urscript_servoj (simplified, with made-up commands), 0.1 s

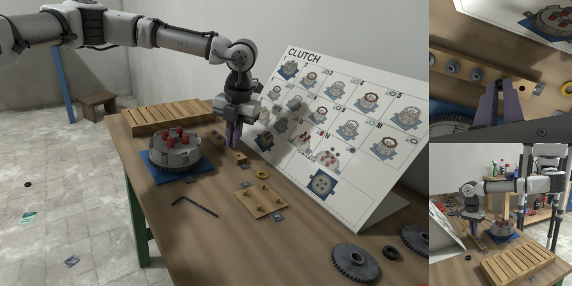R joints -9 92 97 94 -92 -83 -75, 664 -333 43, 0 0 -100, -18 -98 0, 9. Torso joints 621. Base. Camera 71 -459 392, 83 25 -51, 31 -95 5
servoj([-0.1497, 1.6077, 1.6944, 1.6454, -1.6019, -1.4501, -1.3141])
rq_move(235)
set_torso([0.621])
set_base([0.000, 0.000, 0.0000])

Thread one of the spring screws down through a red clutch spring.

servoj([-0.1704, 1.6489, 1.6677, 1.6797, -1.6419, -1.4710, -1.4015])
rq_move(254)
